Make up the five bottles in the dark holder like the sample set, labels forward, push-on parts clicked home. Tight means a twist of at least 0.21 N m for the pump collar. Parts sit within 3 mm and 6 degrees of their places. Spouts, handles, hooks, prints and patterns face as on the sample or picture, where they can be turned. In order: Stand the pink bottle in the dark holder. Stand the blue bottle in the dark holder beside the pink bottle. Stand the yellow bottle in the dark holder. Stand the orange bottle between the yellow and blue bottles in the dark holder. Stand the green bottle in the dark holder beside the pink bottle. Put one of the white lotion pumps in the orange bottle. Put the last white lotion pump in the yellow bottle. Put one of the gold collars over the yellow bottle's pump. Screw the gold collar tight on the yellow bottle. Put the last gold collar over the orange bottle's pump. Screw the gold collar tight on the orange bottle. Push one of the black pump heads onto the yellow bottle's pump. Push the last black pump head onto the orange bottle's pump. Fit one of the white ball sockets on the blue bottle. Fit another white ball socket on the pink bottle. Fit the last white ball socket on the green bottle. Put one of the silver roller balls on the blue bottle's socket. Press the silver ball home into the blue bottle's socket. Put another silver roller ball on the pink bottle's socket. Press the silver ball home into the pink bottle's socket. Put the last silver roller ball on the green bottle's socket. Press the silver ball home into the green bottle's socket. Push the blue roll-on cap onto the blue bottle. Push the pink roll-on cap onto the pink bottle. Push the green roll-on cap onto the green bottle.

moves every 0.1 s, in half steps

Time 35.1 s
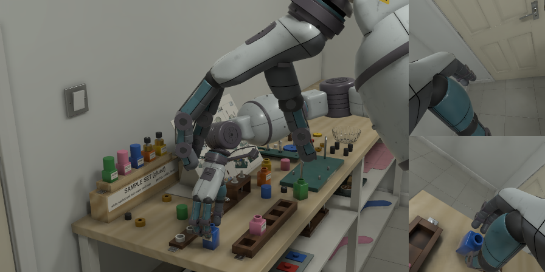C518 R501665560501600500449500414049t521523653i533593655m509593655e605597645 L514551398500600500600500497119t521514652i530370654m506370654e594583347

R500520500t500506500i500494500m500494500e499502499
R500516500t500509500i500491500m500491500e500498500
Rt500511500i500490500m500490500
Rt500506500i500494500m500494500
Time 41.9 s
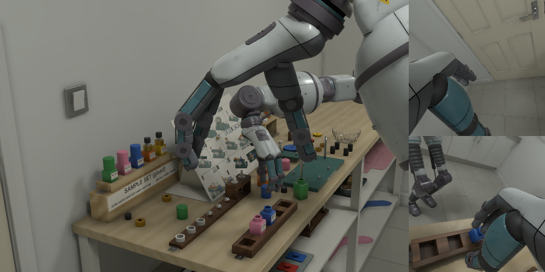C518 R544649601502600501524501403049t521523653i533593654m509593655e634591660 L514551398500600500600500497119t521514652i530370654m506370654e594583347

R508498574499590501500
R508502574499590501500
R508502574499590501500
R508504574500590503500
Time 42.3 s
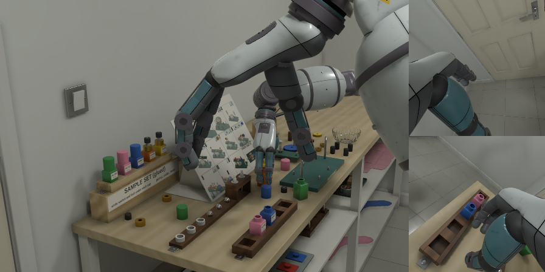C518 R545650615502600500461501408049t521523653i533593654m509593655e656588665 L514551398500600500600500497119t521514652i530370654m506370654e594583347

R508502574500590503500
R508502574500590503500
R509502573500590503500
R509504570503588503500
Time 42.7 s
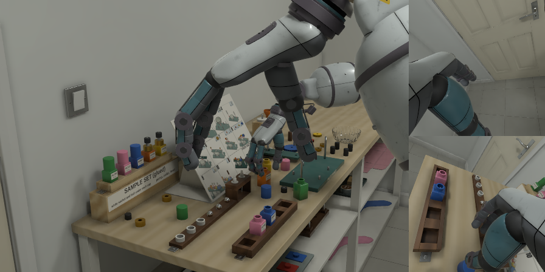C518 R547650630502600499414501449049t521523653i533593654m509593655e676584666 L514551398500600500600500497119t521514652i530370654m506370654e594583347

R506502567503584503500e560488497
R505502565501582501500e548492497
R505502565501582501500e536496498
R506506567501582501500
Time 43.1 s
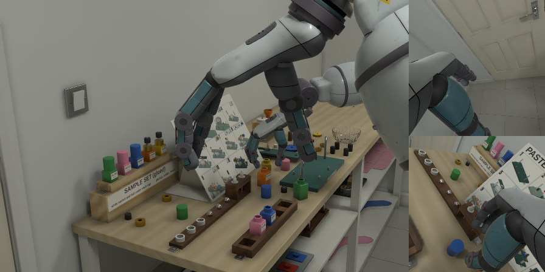C518 R548650644501600498400501505049t521523653i533593654m509593655e685582665 L514551398500600500600500497119t521514652i530370654m506370654e594583347

R506504567504584502500
R506504570503586500500
R505502571503588500500
R505504574503590500500
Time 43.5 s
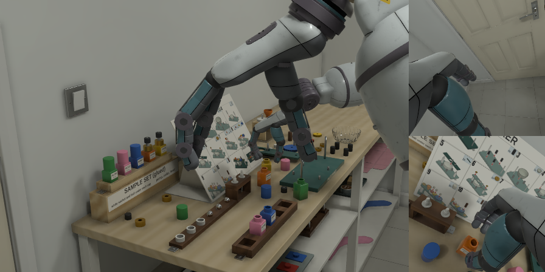C518 R550651658500600498421501561049t521523653i533593654m509593655e685582665 L514551398500600500600500497119t521514652i530370654m506370654e594582347

R505504574504592499500
R506504573503592497500
R506506573503590497500
R505510568503586497500
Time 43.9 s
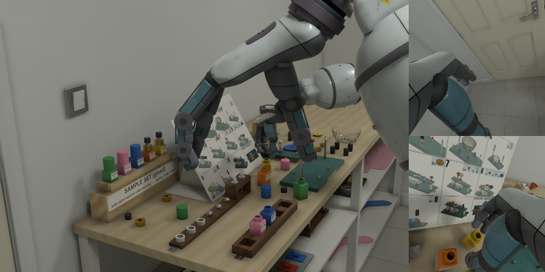C518 R551651673499600499473501596049t521523653i533593654m509593655e675584666 L514551398500600500600500497119t521514652i530370654m506370654e594582347

R504514561503578497500
R503518548502562496500
R503520533502542496500
R500516518503524497500
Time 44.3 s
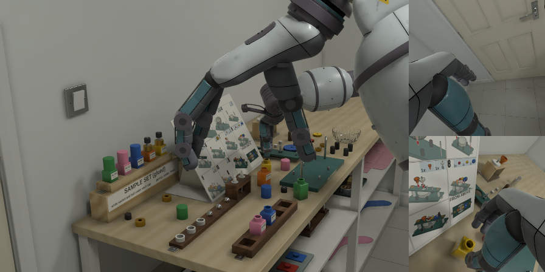C518 R552654681500600499510501599050t521523653i533593654m509593655e664587666 L514551398500600500600500497119t521514652i530370654m506370654e594582347

R501510507
hold
hold
hold
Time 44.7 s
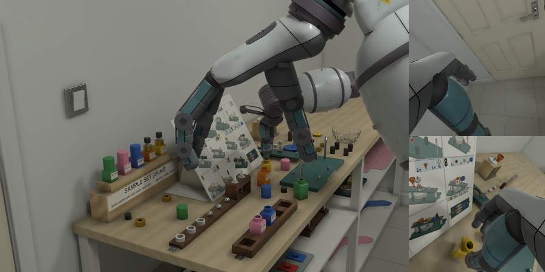C518 R552655682500600500514500599050t521523653i533593654m509593655e663587666 L514551398500600500600500497119t521514652i530370654m506370654e594582347

R499514499
R497528497
R499542499
R499546499
